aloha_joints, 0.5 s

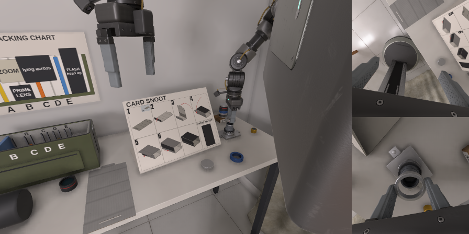R joints 50 92 -104 107 -38 -12 78, 216 -593 102, 0 0 -100, 36 -93 0, 52. L joints 134 -10 -116 110 -43 29 -147, 384 -50 425, 0 0 -100, 0 -100 0, 110. Torso joints 905. Base. Camera 160 239 492, 37 -82 -43, -91 -40 -3
[2.331, -0.182, -2.027, 1.920, -0.752, 0.512, -2.569, 1.00, 0.876, 1.598, -1.807, 1.860, -0.660, -0.211, 1.359, 0.47, 0.905, 0.000, 0.000, 0.000]

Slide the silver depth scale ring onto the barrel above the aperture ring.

[2.330, -0.184, -2.028, 1.917, -0.752, 0.514, -2.570, 1.00, 0.868, 1.586, -1.814, 1.851, -0.644, -0.217, 1.359, 0.38, 0.905, 0.000, 0.000, 0.000]
